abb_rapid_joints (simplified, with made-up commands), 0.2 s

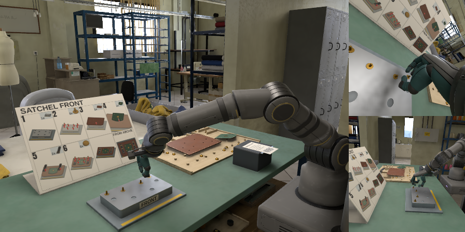R joints -73 47 -31 69 -20 57 82, 474 378 61, 7 -2 -100, 93 -35 7, 5, tips 15 27 90, 15 52 92, 6 37 62. Torso joints 496. Base. Camera -163 855 450, 70 -68 -24, -70 -72 -1
MoveAbsJ [-72.7,46.6,-31.5,69.3,-19.9,56.6,82.5], v10, fine, tool0;
g_MoveTo 4.9;
Set_thumb [14.7,26.8,90.4];
Set_index [14.8,51.7,91.8];
Set_middle [5.5,36.9,61.9];
Set_torso [496.5];
Set_base [0.0,0.0,0.0];

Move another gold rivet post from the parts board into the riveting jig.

MoveAbsJ [-73.0,45.3,-31.8,70.5,-20.2,56.7,82.2], v40, fine, tool0;
g_MoveTo 4.3;
Set_thumb [14.8,26.5,90.4];
Set_index [14.7,51.6,91.7];
Set_middle [5.5,36.4,62.1];
Set_base [0.1,-0.1,0.0];
